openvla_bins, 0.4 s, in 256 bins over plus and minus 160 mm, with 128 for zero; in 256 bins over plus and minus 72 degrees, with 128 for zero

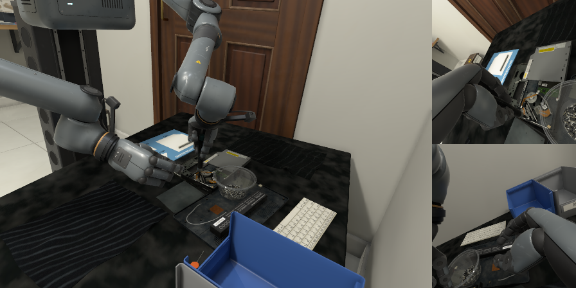R -97 54 601, 69 28 67, 55 40 -73, 8, tips 17 29 123, 25 64 125, 6 44 75, -13 40 67. L -39 21 733, -15 87 46, 27 49 -83, 7, tips 17 -34 123, 24 -57 124, 6 -59 124, -14 -43 56. Base. Camera 960, 7 -90 -44

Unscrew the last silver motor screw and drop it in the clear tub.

128 128 128 128 128 128 21 128 128 128 128 128 128 128 128 128 128 128 128 127 129 130 129 103 116 0 128 128 128 128 128 128 128 128 128 128 128 128 128 128 128
